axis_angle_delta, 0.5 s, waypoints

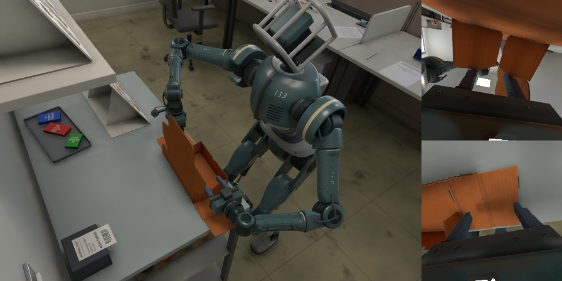R 393 -216 42, 4 15 -99, -8 -98 -15, 90. L 423 96 77, -6 -100 -7, 100 -6 0, 54. Base. Camera 877 647 983, -44 -57 -70, -82 56 7

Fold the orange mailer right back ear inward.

right position: 8.6 -5.5 1.6; rotation: 0.78 -0.61 -0.14 4.1
left position: 0.0 0.1 -1.6; rotation: 0.92 -0.38 0.10 1.5; gripper: 5.5
base: 0.0 0.0 0.0
